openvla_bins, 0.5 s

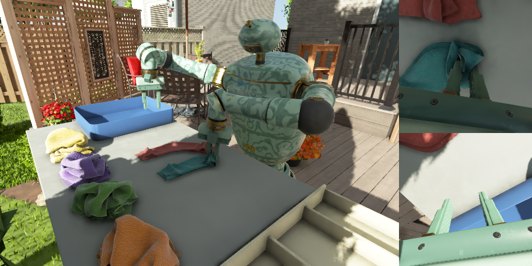R -205 -118 996, -1 92 39, -95 12 -30, 46. L 45 88 837, -9 91 41, 95 20 -24, 14. Base. Camera 1232, 1 -92 -39

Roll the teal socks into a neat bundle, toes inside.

128 128 128 128 128 128 106 125 126 128 124 133 115 11 128 128 128
